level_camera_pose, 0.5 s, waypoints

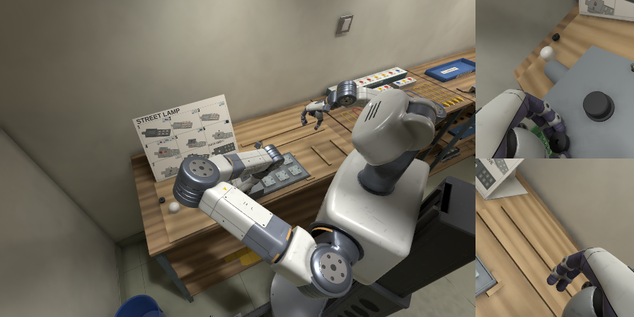R 308 675 844, 0 100 0, -71 0 71, 42, tips 15 18 124, 24 75 126, 6 75 125, -10 40 66, -21 39 60. L -12 773 542, 0 100 0, 98 0 20, 22, tips 16 -27 124, 24 -64 125, 6 -63 126, -10 -40 66, -22 -39 59. Base. Camera 854, -3 72 69, 100 4 0
R577669461500600500429500571042t500500500i500500500m500500500r500500500l500500500 L497693386500600500598500520022t500500500i500500500m500500500r500500500l500500500 B500500500

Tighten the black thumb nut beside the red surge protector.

Rl499500500 L497693386500600500588500453003t501479494i498512497m500509496r500500496l501499496
